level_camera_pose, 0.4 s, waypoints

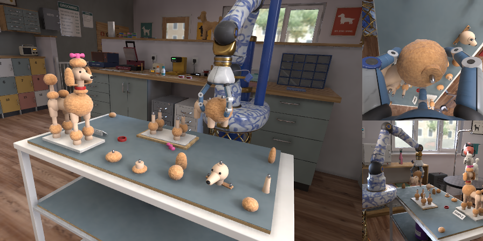R 142 189 734, 1 100 -1, -65 0 -76, 92, tips 0 -55 146, 48 28 147, -44 26 146. Base. Camera 385, 2 31 95, 100 -5 0
R536547434501600499435500424092t500500500i500500500m500500500 B500500500

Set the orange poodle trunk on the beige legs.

R523542446501600500460500408075t500534493i459475488m540475485
